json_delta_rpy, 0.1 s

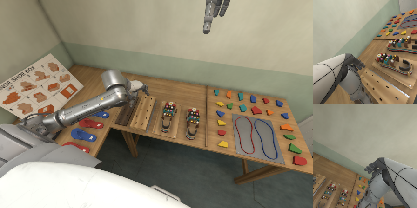R 545 70 623, 0 0 -100, 100 0 0, 104, tips 9 -10 133, 25 112 135, 7 113 135, -11 113 131. L 518 309 201, 0 0 -100, -97 24 0, 104, tips 9 10 133, 25 -110 136, 6 -112 135, -11 -113 131. Base. Head 24 52. Camera 124 33 762, 56 25 -79, 41 -91 0

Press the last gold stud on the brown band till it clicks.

{"done": true}
